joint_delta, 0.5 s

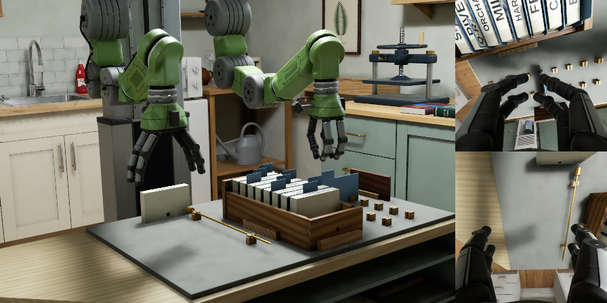R joints 10 -10 86 37 120 149 19, 514 -270 167, 0 0 -100, 0 100 0, 126, tips 18 -74 147, 18 74 146, -18 74 146, -18 -74 146. L joints -7 11 51 56 105 163 97, 567 145 158, 2 2 -100, -97 26 -1, 16, tips 18 20 146, 18 -12 145, -18 -12 145, -18 12 145. Torso joints 716. Base. Camera 1612 -866 446, -81 56 -19, 57 82 -3

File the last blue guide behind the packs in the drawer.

R500501499500500500501500t500501500i500500500m500500500r500500500 L533418596482497515591499t500495501i500496501m500496501r500504501 B500500500
